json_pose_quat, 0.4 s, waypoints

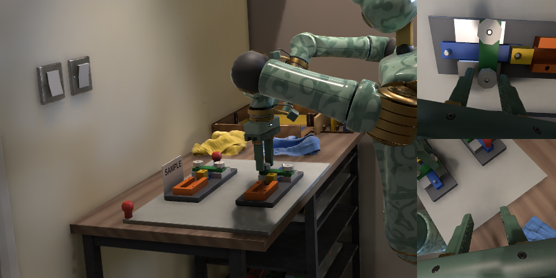R 514 -298 1019, 25 52 -82, 91 -42 1, 42. L 479 -46 918, -1 -2 -100, 18 98 -2, 38. Base. Camera -116 1630 1394, 40 -89 -22, -92 -40 -7
{"right": {"position": [0.514, -0.298, 1.019], "rotation": [0.160, -0.802, -0.514, -0.257], "gripper": 0.042}, "left": {"position": [0.479, -0.046, 0.918], "rotation": [0.002, -0.091, -0.996, 0.009], "gripper": 0.038}, "base": [0.000, 0.000, 0.000]}

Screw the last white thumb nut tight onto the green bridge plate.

{"left": {"position": [0.479, -0.045, 0.919], "rotation": [0.006, 0.328, -0.945, 0.008]}}
